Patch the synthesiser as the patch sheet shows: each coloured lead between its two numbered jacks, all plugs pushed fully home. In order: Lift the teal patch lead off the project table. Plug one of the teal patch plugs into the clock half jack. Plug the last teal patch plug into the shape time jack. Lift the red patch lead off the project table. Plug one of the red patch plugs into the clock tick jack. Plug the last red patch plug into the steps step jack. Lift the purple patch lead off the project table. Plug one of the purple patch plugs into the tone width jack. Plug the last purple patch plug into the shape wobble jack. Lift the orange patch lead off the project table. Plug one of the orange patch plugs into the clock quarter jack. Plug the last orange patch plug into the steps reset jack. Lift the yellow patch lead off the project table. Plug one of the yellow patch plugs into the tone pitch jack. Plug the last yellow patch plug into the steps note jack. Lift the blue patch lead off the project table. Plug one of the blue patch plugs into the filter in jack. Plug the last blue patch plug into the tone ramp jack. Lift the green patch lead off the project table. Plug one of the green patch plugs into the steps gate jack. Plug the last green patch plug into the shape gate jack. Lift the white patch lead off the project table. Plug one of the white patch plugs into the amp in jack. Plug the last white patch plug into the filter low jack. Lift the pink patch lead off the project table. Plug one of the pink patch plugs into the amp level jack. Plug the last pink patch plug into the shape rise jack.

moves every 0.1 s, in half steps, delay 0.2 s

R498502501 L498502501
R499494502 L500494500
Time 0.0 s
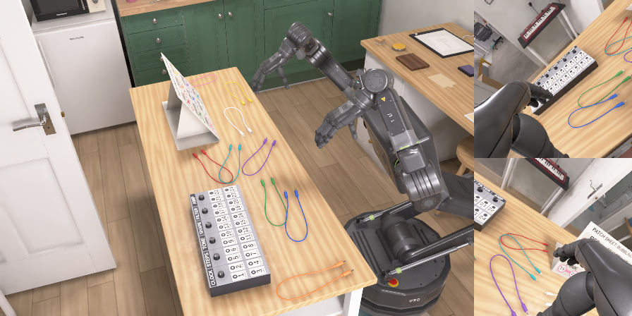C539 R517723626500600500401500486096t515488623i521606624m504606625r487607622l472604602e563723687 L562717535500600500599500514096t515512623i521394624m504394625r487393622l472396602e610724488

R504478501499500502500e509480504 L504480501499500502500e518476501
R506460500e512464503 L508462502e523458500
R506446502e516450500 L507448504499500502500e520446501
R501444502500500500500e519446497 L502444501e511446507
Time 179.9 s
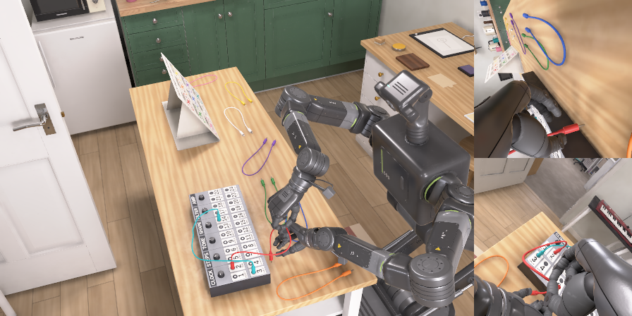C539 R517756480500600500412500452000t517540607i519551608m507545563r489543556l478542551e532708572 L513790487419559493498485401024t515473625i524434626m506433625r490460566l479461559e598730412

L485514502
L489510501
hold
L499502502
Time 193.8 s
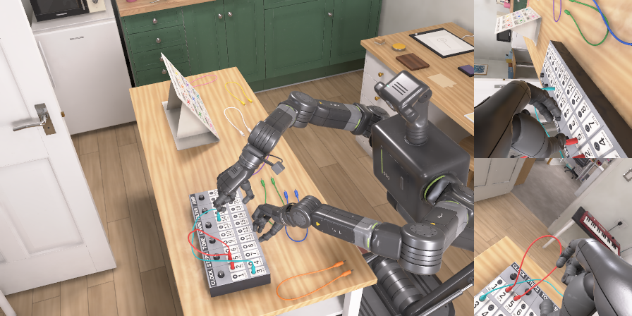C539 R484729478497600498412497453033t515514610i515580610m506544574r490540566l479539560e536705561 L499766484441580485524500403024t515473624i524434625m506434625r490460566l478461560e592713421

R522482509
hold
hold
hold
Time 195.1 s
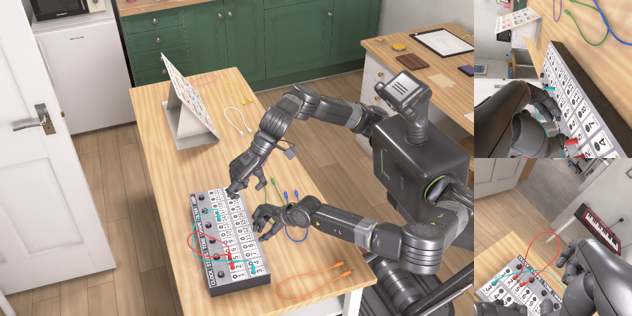C539 R492722481500600500412500453033t515514610i515580610m506544574r490540566l479539560e537701566 L499766484441580485524500403024t515473624i524434625m506434625r490460566l478461560e592713421

R532538594496530499500t501510499i501489500 L523492492499502502500
R531544602496532499500t501508500i501495500 L527492487
R529546603498532499500t500506500i500495500 L527492485
R525548604498532499500 L526490485
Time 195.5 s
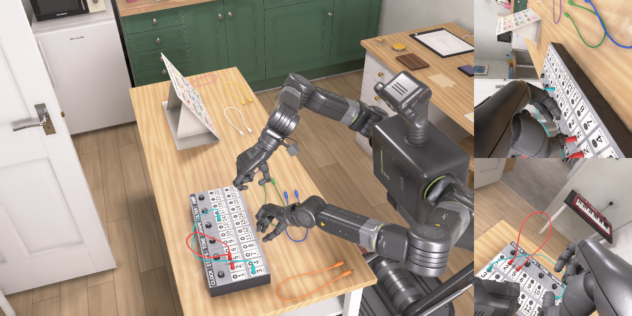C539 R497729498500600497405499470015t517525606i517567608m506544574r490540566l479539560e534700586 L503764482441579486523500403024t515473624i524434625m506434625r490460566l478461560e597713418

R519548602499530498500t500497499i501493498m500500499r500500499l500500499e506512583 L527490485
R513550602499528498500t500496500i500499500m499500500r499500500l500500499e510514583 L530490484499500502500
R509550601498526499500t500501500i500499500m500500501l501500500 L530490484
R502554603498526499500t501507498i501494498m500500499r500500499l500500499 L531490482e532494485
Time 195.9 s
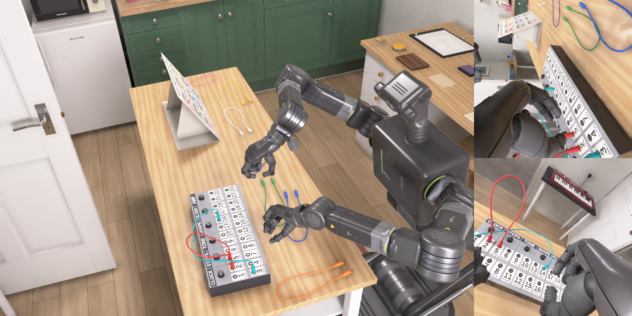C539 R501737517499600495401499489009t517530606i518563608m506544574r490540566l479539560e534702600 L508762479440579486523500403024t515473624i524434625m506434625r490460566l478461560e601713415

R495554603499524498500t500501500i500501500m501500500r500500501l500500501 L531488482499500502500
R488554599499520498500t500501500 L531488482
R481556597500518500500m500500501r500500501l500500501 L532490483
R471558594500516500500e525540568 L533488481
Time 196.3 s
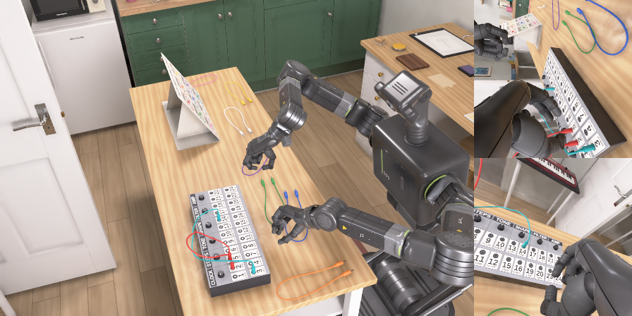C539 R501748538499600493400500508005t518532605i519559606m506543573r490540565l479539559e537708618 L514760475439578485523500403024t515473624i524434625m506434625r490460566l478461560e608712412

R465558592500514500500e529536563 L533488481499500502500
R459556586500510500500 L533488481
R454554582500506500500 L533488481
R460546563 L526492485
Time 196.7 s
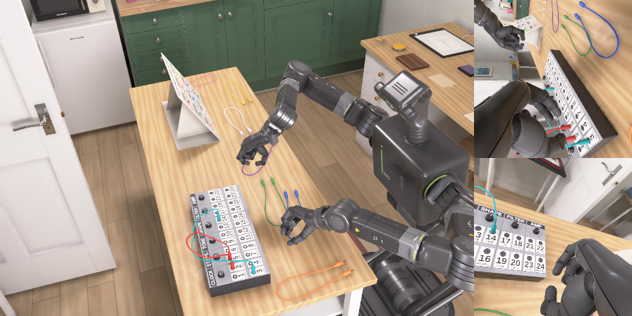C539 R495759557499600493402500519008t517531606i518563608m506543574r490540566l478539560e541717632 L521757472438577485523500403024t515473624i524434625m506434625r490460566l478461560e615713408

R470532543500502500500 L517494491499502502500
R485516521 L510498495
R496506507 L505500497500500500500
L502502499
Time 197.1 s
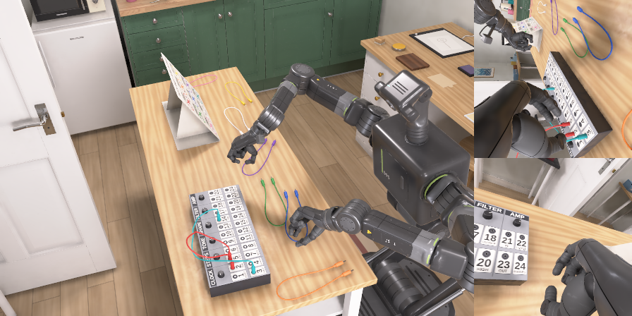C539 R486769571499600493403501522008t517531606i518563608m506543574r490540566l478539560e545725640 L526755469438577485523500403024t515473624i524434625m506434625r490460566l478461560e622715406

hold
hold
hold
R502500499
R503500497 L501502498
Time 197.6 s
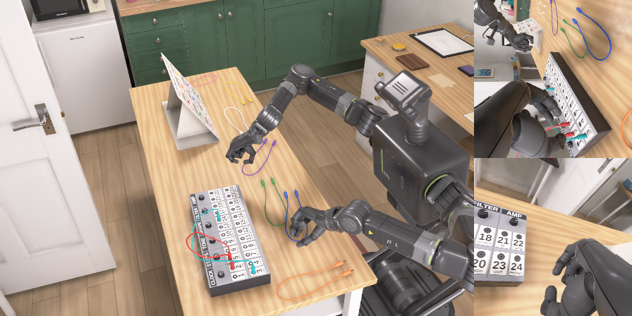C539 R485769572499600493403501522008t517531606i518563608m506543574r490540566l478539560e546725641 L526755468438577485523500403024t515473624i524434625m506434625r490460566l478461560e622715406

hold
R502500499 L502502499
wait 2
B499496500
B496485499
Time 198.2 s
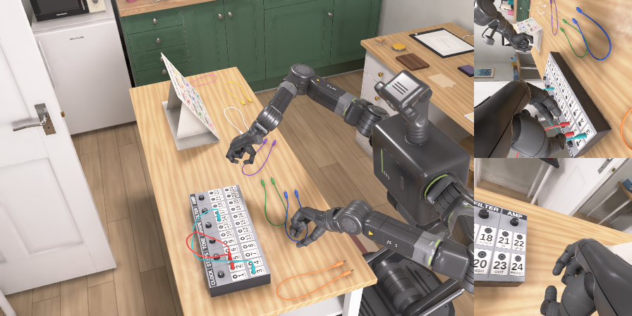C539 R485769571499600493403501522008t517531606i518563608m506543574r490540566l478539560e545725641 L526755468438577485523500403024t515473624i524434625m506434625r490460566l478461560e622715405

B491470499
B487457498
B484449497
B484448497
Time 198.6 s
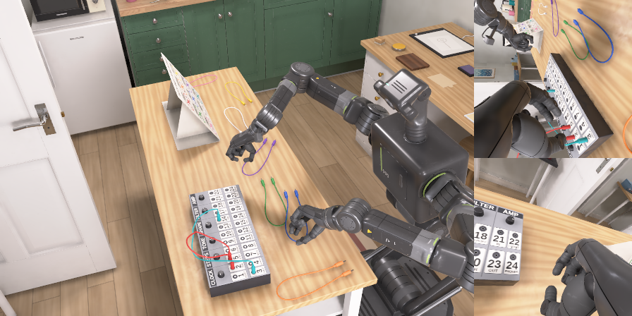C539 R485769576499600494403500523008t517531606i518563608m506543574r490540566l478539560e545725647 L526755473438577486523501403024t515473624i524434625m506434625r490460566l478461560e622715412

B485452498
B489463499
B494479499
hold
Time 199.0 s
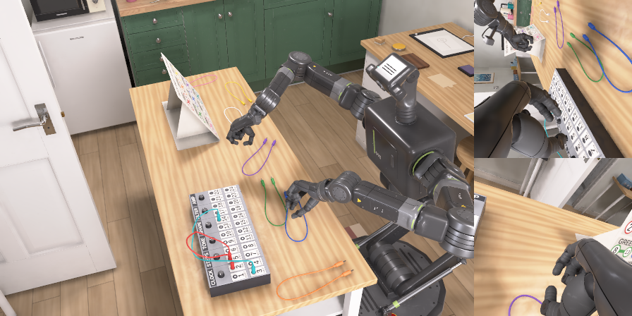C539 R485769602499600492403501523008t517531606i518563608m506543574r490540566l478539560e546725670 L525755499438577486522500402024t515473624i524434625m506434625r490460566l478461560e620715434

hold
hold
hold
hold
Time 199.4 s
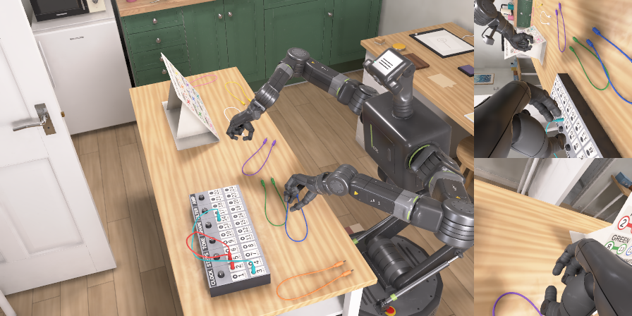C539 R485769606499600493403501524008t517531606i518563608m506543574r490540566l478539560e545725675 L525755503438577486522500402024t515473624i524434625m506434625r490460566l478461560e620716439

hold
hold
hold
R502538499 L502502499
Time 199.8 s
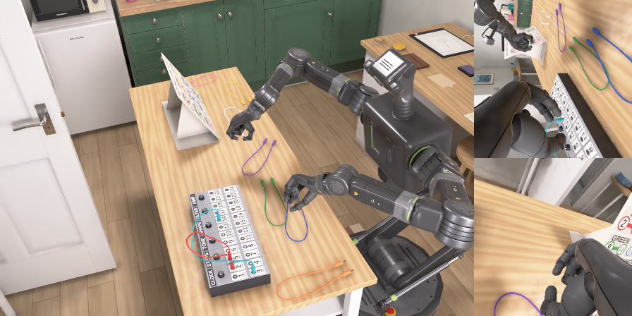C539 R485769607499600493403501524008t517531606i518563608m506543574r490540566l478539560e546725675 L525755503438577486522500402024t515473624i524434625m506434625r490460566l478461560e620715439

R502578499
R502600501502502501500
R502590501
R502558499e496510499
